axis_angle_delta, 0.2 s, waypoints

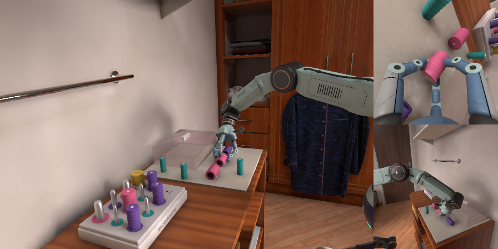R 548 -152 40, -1 71 -71, 87 35 34, 41, tips 0 -28 146, 24 14 145, -25 15 146. Base. Camera 223 850 486, 42 -87 -27, -91 -42 -7

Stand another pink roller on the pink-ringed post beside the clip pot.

position: 0.0 0.0 0.7; gripper: 2.1; thumb: 0.0 0.8 -0.3; index: -0.8 -0.5 -0.3; middle: 0.8 -0.6 -0.4
